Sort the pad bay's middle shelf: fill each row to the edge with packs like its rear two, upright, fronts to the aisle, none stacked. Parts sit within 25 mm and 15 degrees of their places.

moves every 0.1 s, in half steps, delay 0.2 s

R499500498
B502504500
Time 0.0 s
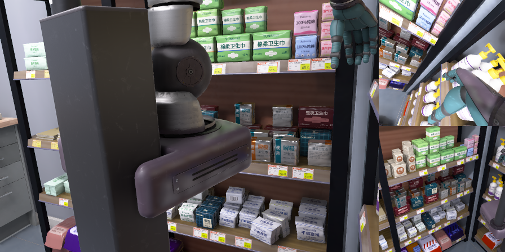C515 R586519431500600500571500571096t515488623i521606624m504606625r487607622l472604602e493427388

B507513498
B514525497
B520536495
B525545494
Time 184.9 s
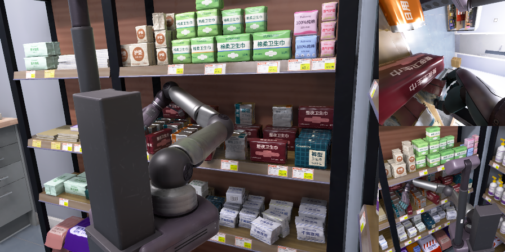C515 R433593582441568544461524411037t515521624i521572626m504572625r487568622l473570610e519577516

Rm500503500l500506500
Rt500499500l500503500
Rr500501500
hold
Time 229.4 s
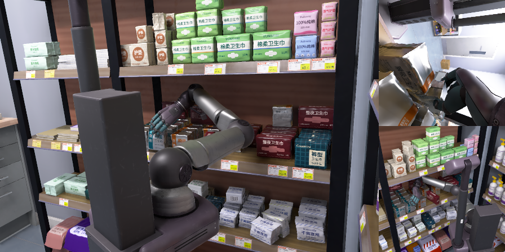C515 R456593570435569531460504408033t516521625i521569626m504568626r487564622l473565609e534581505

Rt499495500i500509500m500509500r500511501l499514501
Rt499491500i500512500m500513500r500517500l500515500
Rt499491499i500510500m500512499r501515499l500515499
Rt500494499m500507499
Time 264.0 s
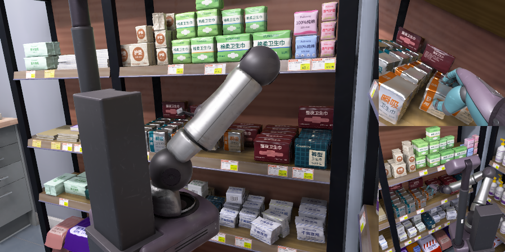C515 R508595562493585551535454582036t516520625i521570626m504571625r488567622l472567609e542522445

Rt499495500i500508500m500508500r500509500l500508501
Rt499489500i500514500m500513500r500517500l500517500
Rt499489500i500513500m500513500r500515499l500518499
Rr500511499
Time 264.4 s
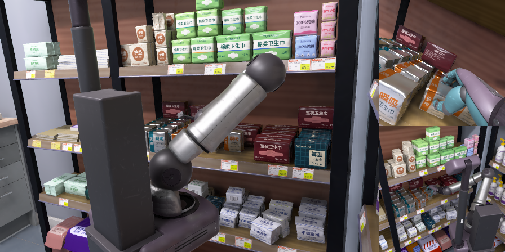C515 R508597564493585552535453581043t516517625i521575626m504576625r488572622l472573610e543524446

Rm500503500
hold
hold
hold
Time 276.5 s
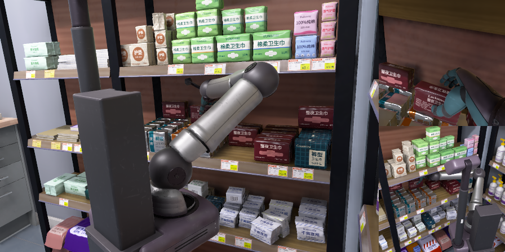C515 R509574597471578555548461579061t515508625i521585626m504584626r487584622l472585609e544530464

Ri500498500m500498500
Rt500499500i500501500m500499500
Rt500504500i500498500m500498500r500494500l500495500
Ri500495500m500495500r500495500l500494500
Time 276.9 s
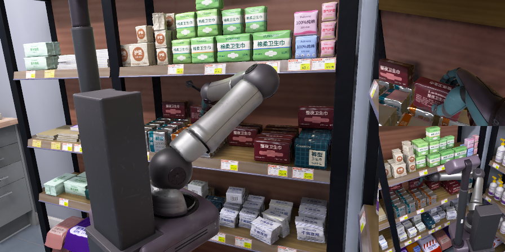C515 R509576597471579555548463579058t515510625i521584626m504583626r487584622l472585609e544531465

Rt500511500i500489500m500488500r500488500l500488500
Rt500511500i500488500m500488500r500495500l500494500
Rt500502500i500499500m500499500r500495500
Rt500508498i500496499m500499499r500495500l500496500
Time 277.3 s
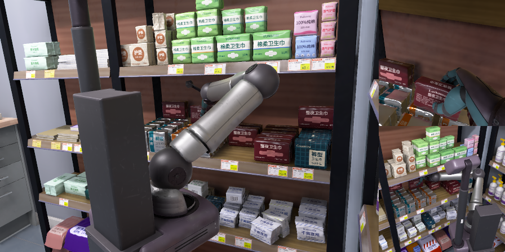C515 R509576597471579555548463579042t515518625i521575626m504573626r487574622l472575609e544531465

Rt501513498i500493499m500497499r500493500l500495500
Rt501515498
hold
R500490497t501510498i500494499m500496500r500497500l501497500
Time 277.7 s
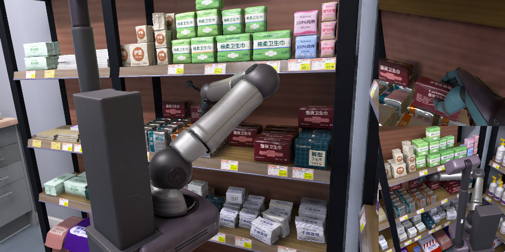C515 R509576597471579555548463579033t515523624i521571625m504571625r487568622l472571609e544531465

R500482497t500510498i500494499r500497500l501496500
R500476497i500494499m500496499r500497500
R499476496t500508498r500497500l500497500
R499482496t500506499i500496500m500498500
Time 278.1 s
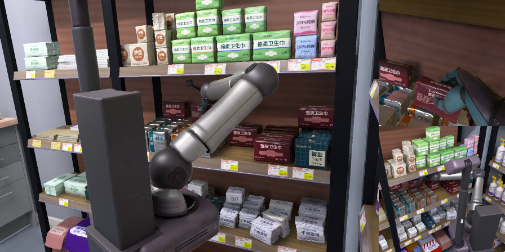C515 R509575597471579555548462579028t516526624i521569625m504568625r487565622l473568609e544530464

Rt500504499i500498500l500498500
R500494497t499503499
Rt499503500r500498500l500498500
hold
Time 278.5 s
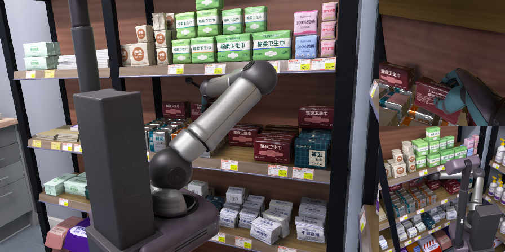C515 R509573597471579555548463579030t516524624i521569626m504568625r487564622l472566609e543529464

Rt499504500
hold
R503496492500504500500l501498500
R507494483502510499500
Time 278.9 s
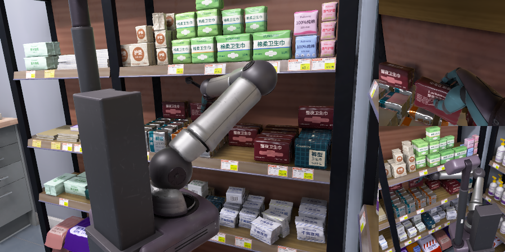C515 R509573597471579555548463579031t516522625i521568626m504567625r487563622l472565609e543529464

R515494468505520496500
R523496453507530496500l500499500
R533496437509542495500
R540496423509554492500t499505499
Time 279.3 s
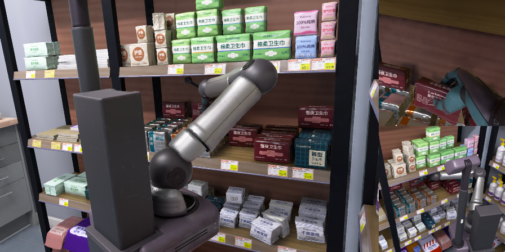C515 R511572593478578558555460574031t516522625i521568625m504567625r487563622l472564609e543527461

R543492412509560492500i500499500
R545492405508564491500
R547492401505564493500
R546494397502566496500
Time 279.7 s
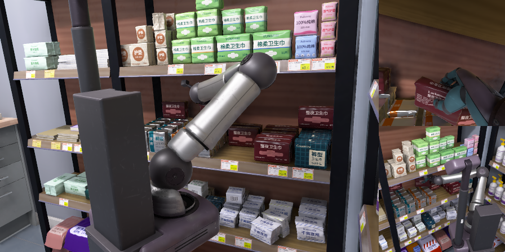C515 R519571580501575566574455550031t516522625i521569626m504567625r487563622l472564609e539521455

R544498395500566497500
R541504398500566500500
R537516405497564503500e466478513
R533530416497562505500e480492528
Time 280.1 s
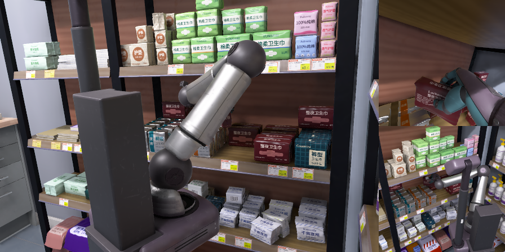C515 R527571563527574562586453519031t516522625i521569626m504567625r487563622l472564609e531513453

R530548434497558508500e492508549
R528564452497556508500e504524568
R528576471498552510500e512538582
R524580485499546508500e517548583
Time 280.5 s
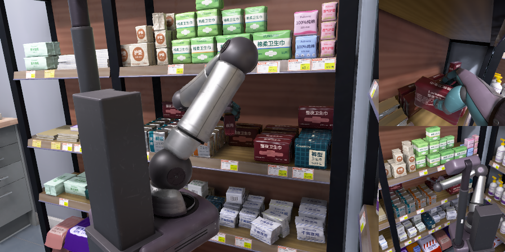C515 R533578550543576549589456489031t516522625i521569626m504567625r487563622l472564609e529514459

R520574496501536507500e509542574
R516562500501528504500e494528561
R511550501501520504500e490516546
R507540499
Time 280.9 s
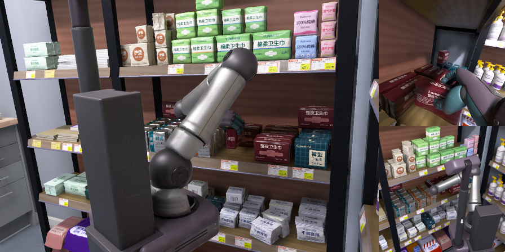C515 R537591549550578538586460469031t516522625i521569626m504567625r487563622l472564609e530521472

R504532499501506502500
R502526496
R500518497t499502499i500501500m500501500r500502500l500502501
Rt499494500i500509501m500510501r500511501l500511502
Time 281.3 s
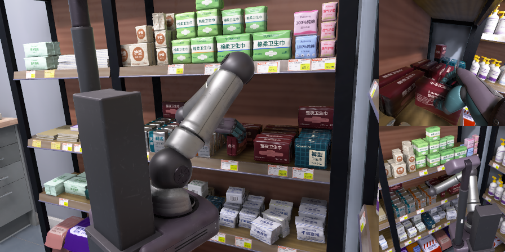C515 R538598549551578536585461464031t516522625i521569626m504567625r487563622l472564609e530523476

Rt499486500i500517500m500519500r500523500l498522500
Rt500485499i500518499m500519499r501520500l500520499
Rt500488499m500513499l501513498
Rr500508499l502505499
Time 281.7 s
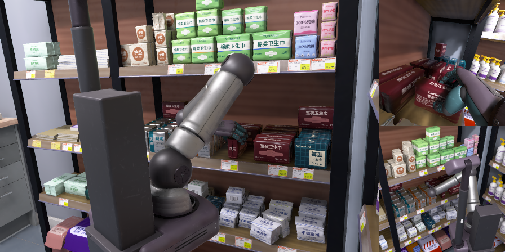C515 R538598549551578536585461464058t515510625i521584626m504584626r487582623l471584610e530523477

Rt500498500l501504499
Rr500503499
hold
hold
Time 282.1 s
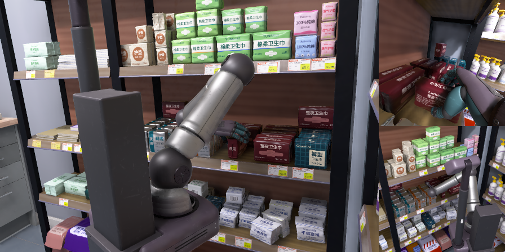C515 R538599549551578536585462464070t515505624i521589625m504589625r487589622l472591609e530523477

hold
hold
hold
hold
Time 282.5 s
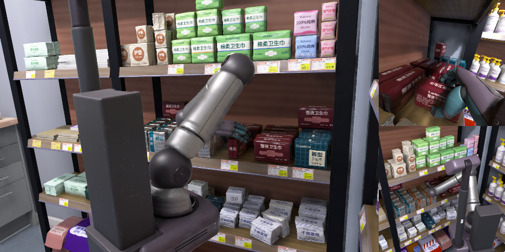C515 R538599549551578536585462464070t515505624i521589625m504589625r488589621l472591609e530523477

hold
R500488497
R500476497
R500466497
R500462497498500501500t500501500i500498500r500498500l500499500
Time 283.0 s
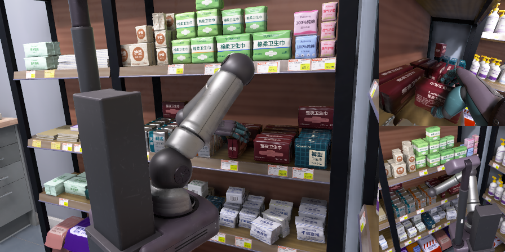C515 R538597549551578536585462464070t515505624i521589625m504589625r488589621l472591609e530523476

R500460497497494503500t500506500i500496500m500498500
R500460500494486505500t500501500i500499500m501500500r500499500e500478457
R503464503488470510500t500501500i500499500m500498500e506472434
R504470505482454516500i500501500m500499500e512472413
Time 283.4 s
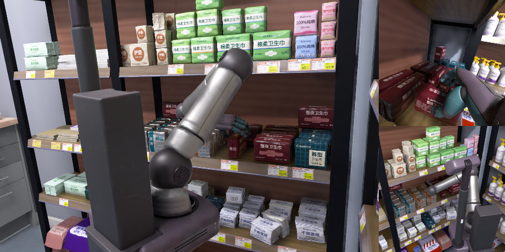C515 R538591549549579536586462467065t515508624i521586625m504588625r488588621l472590609e528519472

R505472506475442517500t500499500e516472399
R505474506473434515500e519480396
R507476508471432512500e523490401
R508480506472430508500e527502408
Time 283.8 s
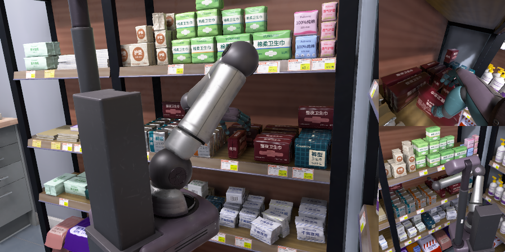C515 R538587551530588537595469499066t515507624i521587625m504587625r488588621l472590609e531514457

R510482505471430504500e530514416
R510484502473428499500e537524423
R510486499476428494500e541532428
R513488497479428491500e544540435
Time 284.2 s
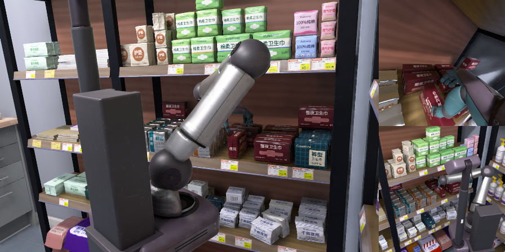C515 R539584552512595529588476542066t515506624i521587625m504587625r488588621l472590609e535516442

R513490494482428489500e548548440
R513492494487426488500
R512496492490426485500
R512498492493426482500
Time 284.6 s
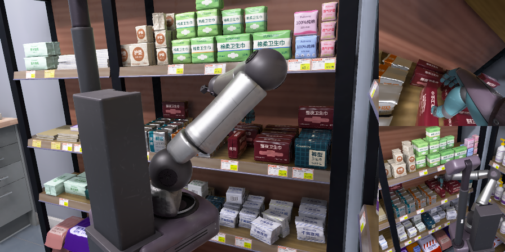C515 R541583551506597522561479576066t515506624i521587625m504587625r488588621l472590609e543523432

R509502492497426481500e560590462
R508506491500426482500e563606469
R508508491504426480500e564620476
R505510490507426481500e559628483
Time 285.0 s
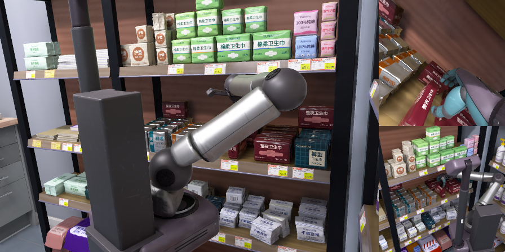C515 R543583550507597521521478595066t515506624i521587625m504587625r488588621l472590609e552537425

R504512489508426482500e553634494
R501514489510426484500e545634506
R499512490511426485500e537632521
R498508491511424485500
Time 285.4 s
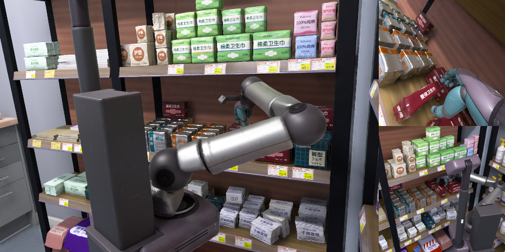C515 R543585549506596528477474594066t515506624i521587625m504587625r488588621l472590609e561559423

R496506490509424487500
R496502490508424485500
R495498491508428485500e508558562
R495496491509432487500
